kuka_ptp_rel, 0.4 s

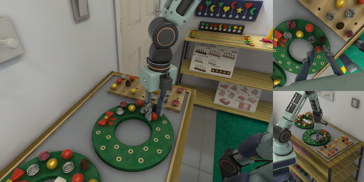R joints -19 37 15 116 -19 29 68, 401 230 67, 0 0 -100, -33 -94 0, 35. Torso joints 424. Base. Camera 173 592 471, 53 -61 -59, -75 -66 1

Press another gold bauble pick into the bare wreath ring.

PTP_REL {A1 5.91, A2 -4.49, A3 1.48, A4 -0.05, A5 2.52, A6 4.29, A7 -5.00}
